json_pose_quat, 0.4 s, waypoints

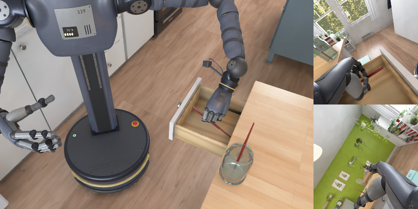R 575 -70 417, -6 99 16, 100 6 3, 96, tips 15 -12 123, 21 106 124, 4 106 125, -13 107 122, -28 104 102. L 425 406 82, -4 -18 -98, -75 65 -9, 0, tips 17 -36 106, 19 -54 108, 6 -44 67, -10 -42 60, -21 -40 54. Camera 1013 70 905, -64 16 -75, 24 97 0
{"right": {"position": [0.575, -0.070, 0.417], "rotation": [0.547, -0.436, -0.478, -0.531], "gripper": 0.096, "thumb": [0.015, -0.012, 0.123], "index": [0.021, 0.106, 0.124], "middle": [0.004, 0.106, 0.125], "ring": [-0.013, 0.107, 0.122], "little": [-0.028, 0.104, 0.102]}, "left": {"position": [0.425, 0.406, 0.082], "rotation": [0.055, 0.409, -0.908, 0.075], "gripper": 0.000, "thumb": [0.017, -0.036, 0.106], "index": [0.019, -0.054, 0.108], "middle": [0.006, -0.044, 0.067], "ring": [-0.010, -0.042, 0.060], "little": [-0.021, -0.040, 0.054]}}

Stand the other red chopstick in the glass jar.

{"right": {"position": [0.576, -0.070, 0.417]}, "left": {"position": [0.427, 0.407, 0.101], "rotation": [0.108, 0.412, -0.900, 0.091], "gripper": 0.001, "thumb": [0.018, -0.038, 0.105], "index": [0.020, -0.052, 0.107], "middle": [0.006, -0.044, 0.068], "ring": [-0.010, -0.041, 0.059]}}
